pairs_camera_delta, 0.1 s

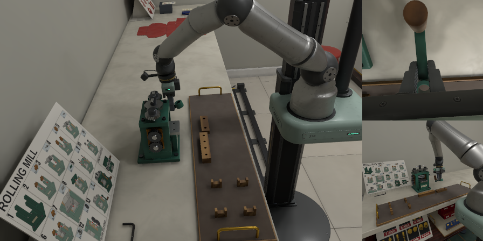R -38 -58 1249, 12 83 55, -3 -55 84, 16. Base. Camera 718, -7 -83 -56

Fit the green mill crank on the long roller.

position x=-2 y=-11 z=-13 rotation rx=+0.0 ry=+17.0 rz=-0.9 grip=-16 | base forward=+0 left=+0 turn_left=+0.0
